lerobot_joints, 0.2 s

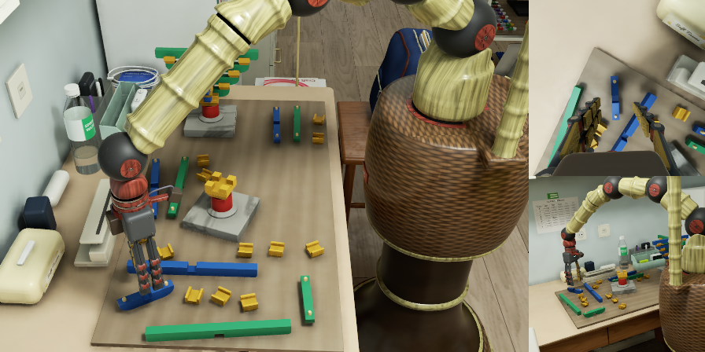R joints -27 50 24 56 0 50 0, 700 335 92, 0 0 -100, 46 -89 0, 65. Torso joints 265. Camera 493 1158 955, -3 -79 -61, -100 4 0
{"j1.pos": -26.6, "j2.pos": 50.3, "j3.pos": 23.7, "j4.pos": 56.0, "j5.pos": -0.1, "j6.pos": 49.6, "j7.pos": -0.4, "grip.pos": 49, "t1.pos": 264.9}

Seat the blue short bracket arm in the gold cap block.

{"j1.pos": -26.7, "j2.pos": 51.8, "j3.pos": 23.6, "j4.pos": 54.9, "j5.pos": 0.1, "j6.pos": 48.8, "j7.pos": 0.1, "grip.pos": 49, "t1.pos": 264.9}
